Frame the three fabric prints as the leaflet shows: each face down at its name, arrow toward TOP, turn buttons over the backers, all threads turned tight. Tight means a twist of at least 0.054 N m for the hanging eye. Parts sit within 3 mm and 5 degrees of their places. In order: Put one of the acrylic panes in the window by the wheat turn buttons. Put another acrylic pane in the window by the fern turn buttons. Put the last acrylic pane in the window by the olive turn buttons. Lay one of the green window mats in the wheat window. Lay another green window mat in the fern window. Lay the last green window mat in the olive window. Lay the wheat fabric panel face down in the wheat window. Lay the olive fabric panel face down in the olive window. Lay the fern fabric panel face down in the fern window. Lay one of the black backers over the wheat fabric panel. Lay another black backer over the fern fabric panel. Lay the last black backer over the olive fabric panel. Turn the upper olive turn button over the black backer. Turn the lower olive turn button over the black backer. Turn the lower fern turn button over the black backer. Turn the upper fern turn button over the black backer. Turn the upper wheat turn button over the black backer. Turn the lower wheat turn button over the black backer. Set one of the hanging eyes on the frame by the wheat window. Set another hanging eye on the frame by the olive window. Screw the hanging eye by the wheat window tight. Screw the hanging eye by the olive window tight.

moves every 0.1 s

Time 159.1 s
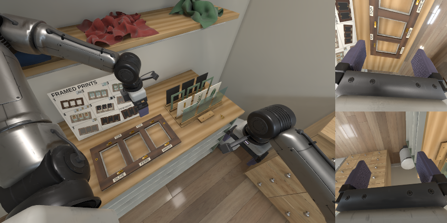C552 R565611293500600500446500584094e587575215 L471602337500600500555500416094e396526330 E557552

hold
E492501
E471505
E441511
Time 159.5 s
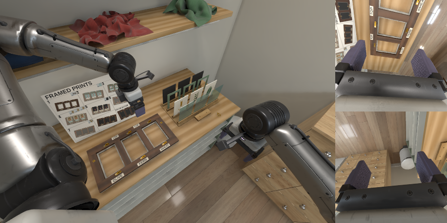C553 R561611297500600500440500580094e588575220 L465602335500600500560500420094e389526323 E553553

E408517
E379522
E358526
E347528
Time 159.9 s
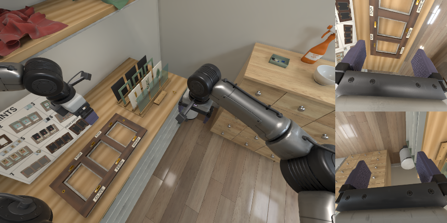C558 R520609319500600500409500541094e581573265 L417600305500600500591500460094e358524258 E524558

E346528
E356526
E376523
E404518
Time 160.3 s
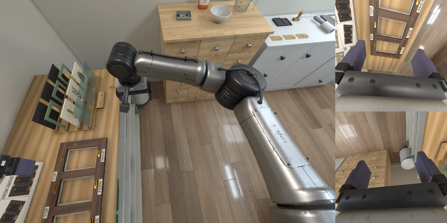C564 R467607316500600500402500481094e547571307 L390598246500600500598500519094e368522173 E489564

E439511
hold
hold
hold
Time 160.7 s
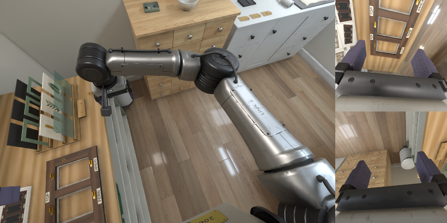C566 R455606311500600500406500466094e535571314 L390598229500600500594500534094e379521154 E480566

hold
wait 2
R508502498500495500460 L502495498
R519505494500488500460 L505488496
R535509490500478500460 L511479492
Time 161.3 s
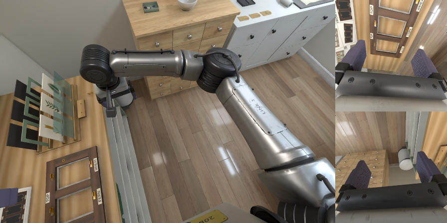C566 R458607309500600500409500458094e539572315 L391595228500600500594500534094e381520152 E480566

R547513486500470500500 L514470489
R555515484500465500460 L517463487
R558516483500462499460 L518460486
R559515482500461499460 L519459486
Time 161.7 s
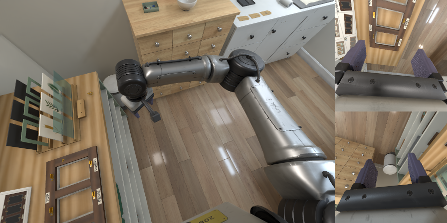C566 R480613303499600501440500420059e560577318 L398580223500600501594500534094e389513144 E480566

R559516482499461499467 L519459486
R559516483499462499500e557503496 L518462487
R559515483499462499500 L515466488
R557515483500463499500 L511475492
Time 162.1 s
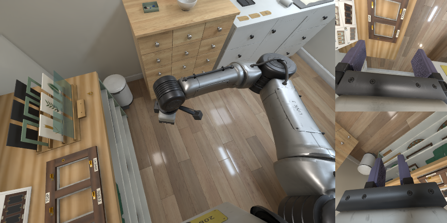C566 R505620295500600500493500400026e584579317 L405564217500600501594500534094e399509136 E480566

R552514484500466500500 L507485495e503503494
R539510488499474500500 L503493497e498505498
R526506493499483499500
R512503496500492499500
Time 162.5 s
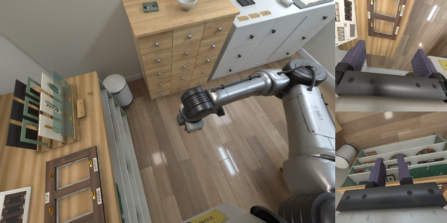C566 R523624290500600500532500405026e602579311 L407559216500600500594500534094e399510134 E480566

hold
hold
hold
hold
hold
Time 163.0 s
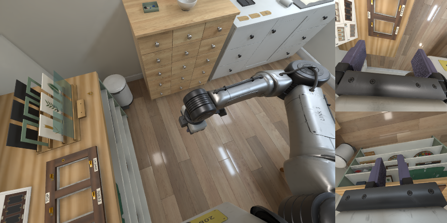C566 R524624290500600500534500406026e603579311 L407560216500600500594500534094e399510134 E480566

B500500503
B501500509
B502500516
B503500522
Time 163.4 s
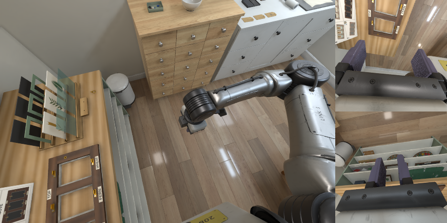C566 R524624290500600500534500406026e604579310 L407560216500600500594500534094e399510135 E480566

B504500529
B505500535
B505499541
B506499546
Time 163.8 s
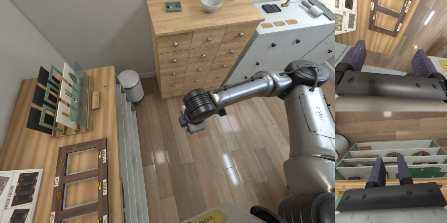C566 R524624290500600500534500406026e605579309 L407560216500600500594500534094e398510136 E480566

L501500500 B507499552
B509499557
B510498562
B510497566
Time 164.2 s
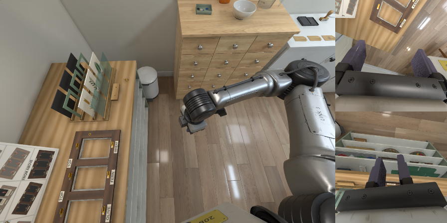C566 R524624290500600500534500406026e605579308 L407560216500600500594500534094e398510137 E480566

B510497570
B511496574
B512495577
B513494580
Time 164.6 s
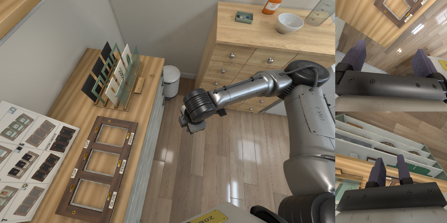C566 R524624290500600500534500406026e606579308 L407560216500600500594500534094e397510137 E480566

B512492581
R500500500 B512491583
B512491584
B512490585
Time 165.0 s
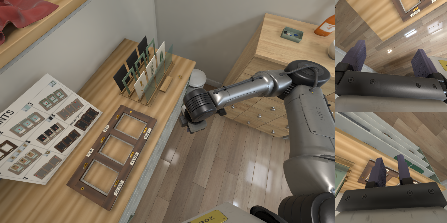C566 R524624290500600500534500406026e606579307 L407560216500600501594500534094e397510137 E480566

B511489586
B510489585
B509489584
B508488583
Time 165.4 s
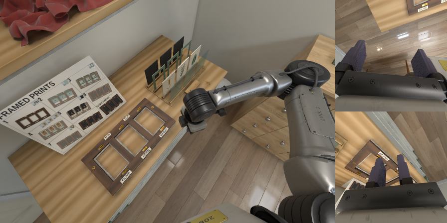C566 R524624290500600500534500406026e606579307 L407560216500600500594500534094e397510137 E480566

B507487581
B506488578
B506489576
B504489573
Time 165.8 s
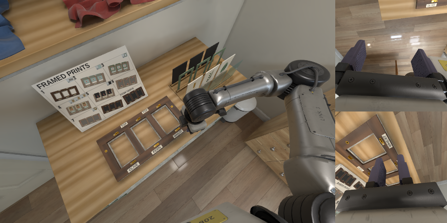C566 R524624290500600500534500406026e605579308 L407560216500600500594500534094e397510137 E480566

B503489569
B503490565
B502491561
B501492555
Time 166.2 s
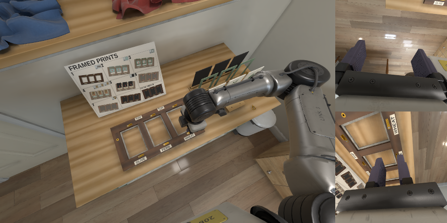C566 R524624290500600500534500406026e605579309 L407560216500600500594500534094e398510136 E480566

B500493550
B500494545
B500495539
B500496533
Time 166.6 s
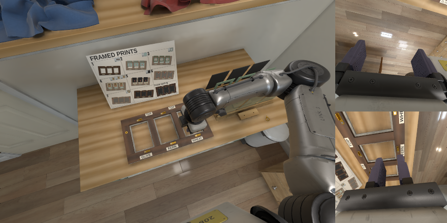C566 R524624290500600500534500406026e604579310 L407560216500600500594500534094e398510136 E480566

B500496527
B500497520
B500498513
B500499507
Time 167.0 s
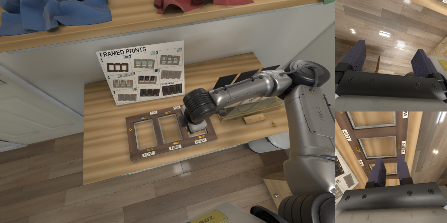C566 R524624290500600500534500406026e603579311 L407560216500600500594500534094e399510135 E480566

hold
hold
hold
hold
R507499503
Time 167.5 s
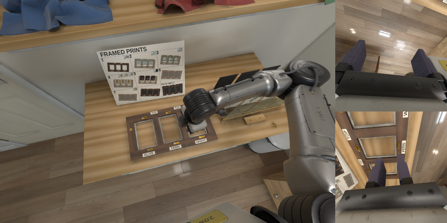C566 R524624290500600500534500406026e603579311 L407560216500600500594500534094e399510134 E480566

R517499507500501500500
R531498512500502500500
R542497516500503500500
R551496520500503500500
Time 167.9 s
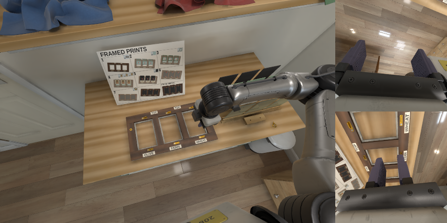C566 R539623296500600500531500405026e617577304 L407560216500600500594500534094e399510134 E480566

R554497521500503500500
R554497521500503500500
R553497521500504499500
R553498521500504499500
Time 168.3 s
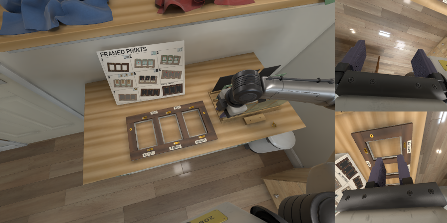C566 R562622305500600500526500403026e639571286 L407560216500600500594500534094e399510134 E480566

R553499521500503500500
R551500520500502500500
R546501518
R534501514501501500500
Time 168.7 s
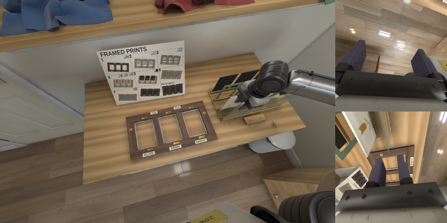C566 R583622313500600500523500403026e650567269 L407560216500600500594500534094e399510134 E480566

R521500509
R510500504
hold
hold
hold
